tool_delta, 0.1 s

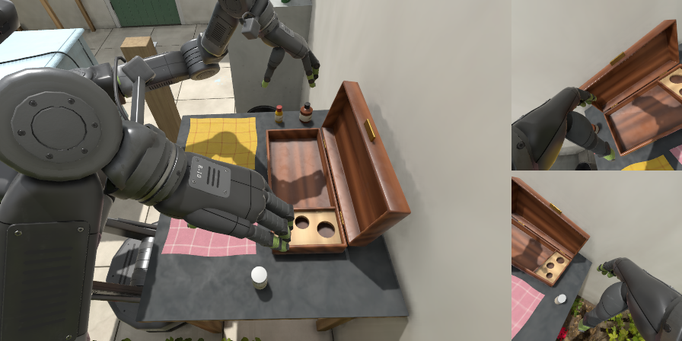R -37 313 147, -1 100 -1, 100 1 1, 96, tips 15 -12 123, 21 106 124, 4 106 125, -13 107 122, -28 104 102. L 66 383 546, -1 100 -1, -100 -1 -2, 96, tips 15 12 123, 21 -106 124, 4 -106 125, -13 -107 122, -28 -104 102. Base. Camera 670, -3 81 59, 100 4 0

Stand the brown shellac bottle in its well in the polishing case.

R494496499500501500500 L506504497500499500500 B500500500
